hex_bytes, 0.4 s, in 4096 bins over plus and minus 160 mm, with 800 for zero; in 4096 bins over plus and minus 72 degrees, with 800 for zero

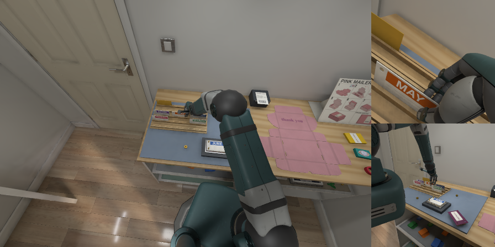R 2 804 596, -25 97 1, 4 0 100, 15, tips 15 31 125, 22 62 125, 4 62 125. Base. Head 26 57. Camera 875, 0 84 54, 100 0 0

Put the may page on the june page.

8027FE80C800800800F1F7FF8448048007CC8008007BF800800800800800800
